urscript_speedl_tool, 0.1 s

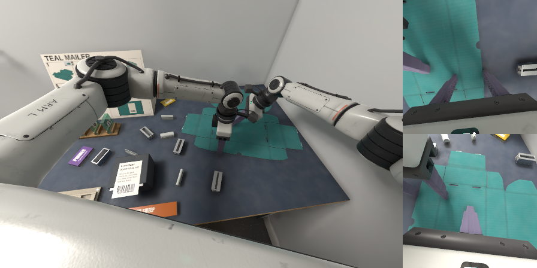R 149 488 450, -48 87 14, 23 -2 97, 0. L 85 493 336, 1 100 3, -17 4 -98, 79. Base. Head 12 52. Camera 507, 0 79 62, 100 0 0

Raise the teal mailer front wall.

speedl(in_tool([0.000, 0.000, 0.000, 0.00, 0.00, 0.00]), a=5) # right
rq_move(254) # right
speedl(in_tool([0.001, -0.007, -0.042, 0.00, 0.00, 0.00]), a=5) # left
rq_move(103) # left
set_base([0.000, 0.000, 0.00])
set_head([0.00, 0.00])
